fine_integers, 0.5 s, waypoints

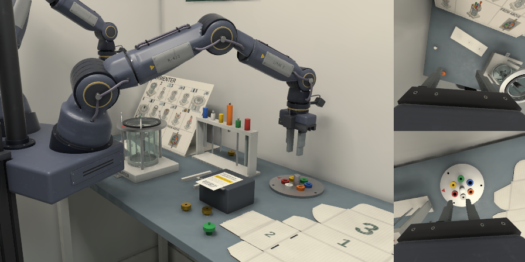R 504 -600 884, -1 1 -100, -45 -89 0, 31. L 503 138 1002, 0 0 -100, -13 -99 0, 82. Base. Camera -710 -932 1290, 84 47 -27, 49 -87 0
50368,-59979,88416,-30479,7330,136,3088,50251,13823,100247,-31323,2082,-44,8179,0,0,0

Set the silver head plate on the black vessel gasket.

50442,-61424,84865,-30229,8491,53,3088,50272,13837,100234,-31331,2081,-34,8179,-5,1,3
